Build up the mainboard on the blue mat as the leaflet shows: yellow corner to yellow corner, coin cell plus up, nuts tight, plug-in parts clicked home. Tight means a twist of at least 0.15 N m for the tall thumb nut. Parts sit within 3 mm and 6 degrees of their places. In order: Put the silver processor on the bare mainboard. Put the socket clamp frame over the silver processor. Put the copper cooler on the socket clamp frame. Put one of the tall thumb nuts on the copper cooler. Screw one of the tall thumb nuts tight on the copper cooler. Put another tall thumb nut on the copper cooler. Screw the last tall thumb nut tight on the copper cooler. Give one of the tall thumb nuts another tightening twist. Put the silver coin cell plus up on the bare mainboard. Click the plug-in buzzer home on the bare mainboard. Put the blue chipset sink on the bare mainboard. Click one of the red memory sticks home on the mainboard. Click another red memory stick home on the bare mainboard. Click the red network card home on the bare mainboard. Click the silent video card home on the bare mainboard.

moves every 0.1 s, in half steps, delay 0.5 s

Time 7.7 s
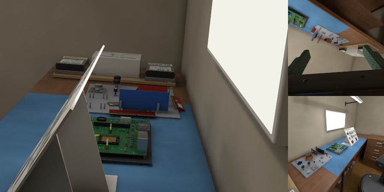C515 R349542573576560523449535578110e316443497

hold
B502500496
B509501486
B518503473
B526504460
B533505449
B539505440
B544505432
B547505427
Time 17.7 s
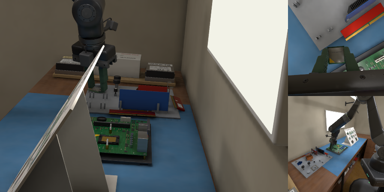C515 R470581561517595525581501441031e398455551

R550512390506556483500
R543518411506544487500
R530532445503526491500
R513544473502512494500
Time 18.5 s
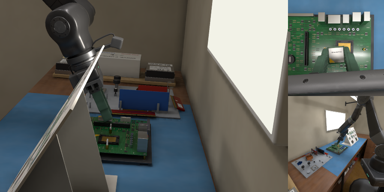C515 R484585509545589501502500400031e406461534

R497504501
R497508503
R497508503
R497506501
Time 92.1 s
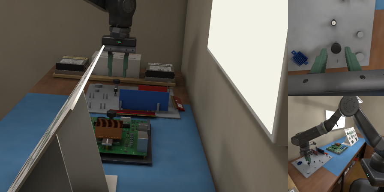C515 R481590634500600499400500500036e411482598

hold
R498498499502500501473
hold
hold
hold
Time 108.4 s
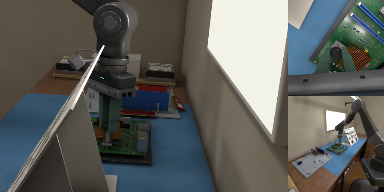C515 R483585495500600501452499588022e417470527

hold
hold
R496496501
R496494501
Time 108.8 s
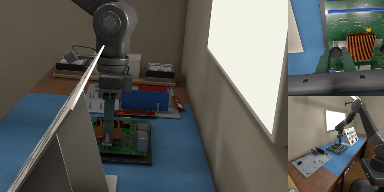C515 R483585495500600501499499600022e417470527

hold
hold
R496494501500500500510
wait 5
R497500501500476500500
R497500501500432500500
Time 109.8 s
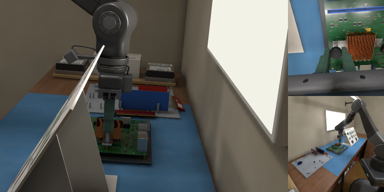C515 R483585495500600501498499600032e416469528

R497498501500402500500
R498498499500394500500
R498498499500394500500
R497498501500394500500
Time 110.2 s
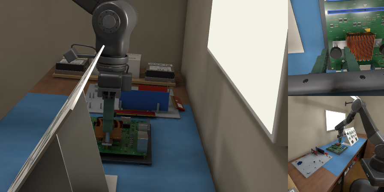C515 R483584495500600501491499600032e416469528

R497498501501392498500
R497498501501392498500
R498498499500392500500
R497498501500392500500
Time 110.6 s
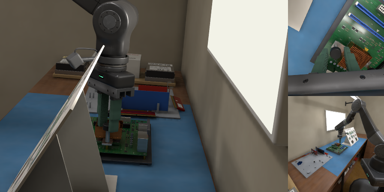C515 R483584495499600500425499566032e417470528

R497498501500394500500
R497498501500394500500
R500498500500392500500
R500500500500392500500
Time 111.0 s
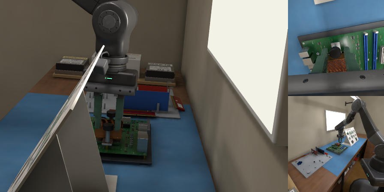C515 R482584495500600500400500490032e416469528

R497498501500394500500
R497498501500394500500
R498498499498392499500
R498498499498392499500
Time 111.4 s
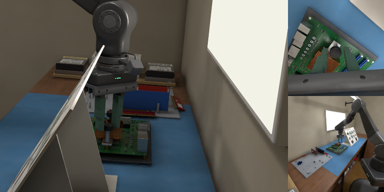C515 R483584495500600500438500421032e417470528

R497498501500392500500
R497498501500392500500
R498498499500418500477
R498498499500460500500
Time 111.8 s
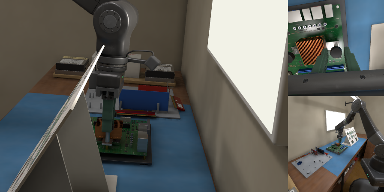C515 R483584495500600499514499401032e417469528

hold
R497498501
hold
hold
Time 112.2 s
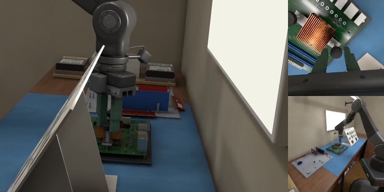C515 R483584495500600499577499437032e416469528

R497498501500524500500
R497498501500568500500
R497498501500598500500
R497498501500606500500
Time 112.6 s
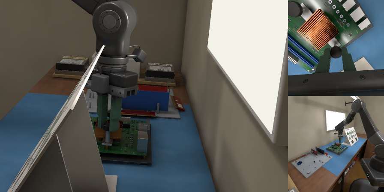C515 R483584495500600499580500440022e416469528

R497498501500606500500
R497498501500608500500
R497498501500608500500
R497498501500608500500
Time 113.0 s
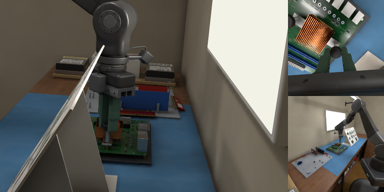C515 R483585495500600499548500412022e417469528

R497498501500608500500
R497498501500608500500
R498498499500606500500
R498498499500606500500
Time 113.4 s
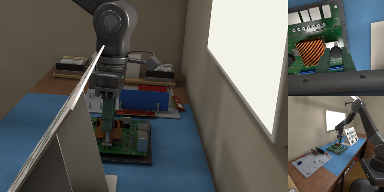C515 R483585495499600500469500405022e417470528

R498498499500608500500
R496498501500608500500
R496498501500608500500
R496498501499608502500
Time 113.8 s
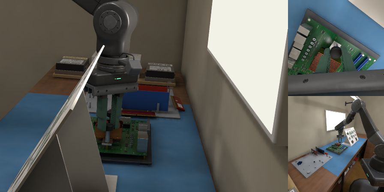C515 R483585495499600501410500457022e417470528

R496498501499608502500
R496498501500606500500
R496498501500606500500
R496498501500608500500
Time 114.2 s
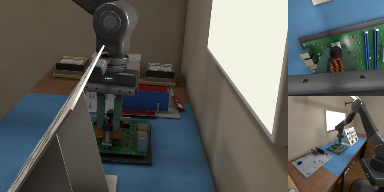C515 R483585495500600501407500536022e417469528

R496498501499584502500
R496496501499540502500
hold
hold
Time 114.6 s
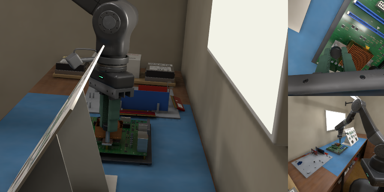C515 R483585495501600501461500592022e416469528

R496496501500500500510
hold
hold
hold
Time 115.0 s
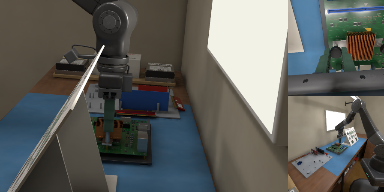C515 R483585495501600500499500600022e416469528

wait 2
R497500501500492500500
R497500501500454500500
R497498501500414500500
R497498501500396500500
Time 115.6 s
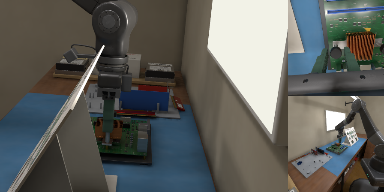C515 R483584495500600500499500600032e416469528

R497498501500392500500
R498498499500392500500
R500498500500394500500
R497498501500394500500
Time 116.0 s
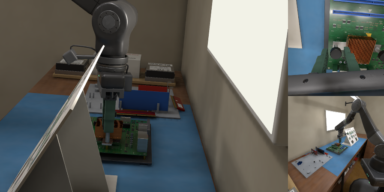C515 R482584495500600500466500594032e416469528

R497498501500392500500
R497498501500392500500
R498498499500392500500
R498498499500392500500
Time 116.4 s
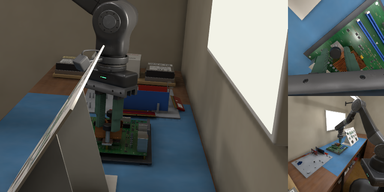C515 R483584495500600500409500540032e417469528

R498498499500394500500
R497498501500394500500
R497498501500392500500
R497498501500392500500
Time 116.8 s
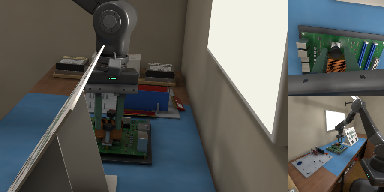C515 R482584495500600500408500461032e417469528

R497498501500392500500
R498498499500394500500
R500498500500394500500
R500500500500392500500
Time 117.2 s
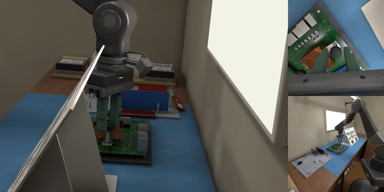C515 R482584495500600500465500406032e416469528

R497500501498400499477
R497498501498438499500
R497496501500478500500
hold
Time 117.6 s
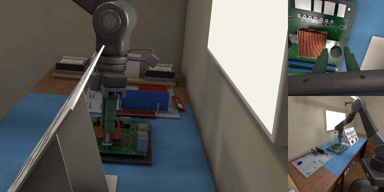C515 R483584495500600500543500410032e417469528

hold
hold
hold
hold
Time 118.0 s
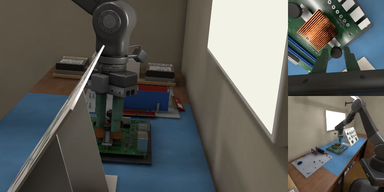C515 R483584495500600499580500440032e416469528

hold
hold
R497498501500508500500
R497498501500544500500
R497498501500584500500
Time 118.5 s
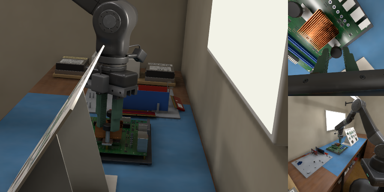C515 R483584495500600499580500440022e416469528

R497498501500604500500
R497498501500608500500
R497498501500608500500
R497498501500606500500
R497498501500606500500
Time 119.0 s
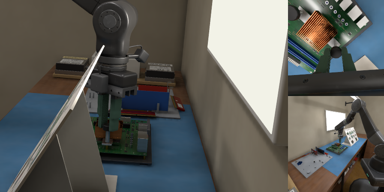C515 R483584495500600499564499424022e416469528

R497498501500608500500
R497498501500608500500
R496498501500608500500
R496498501500608500500
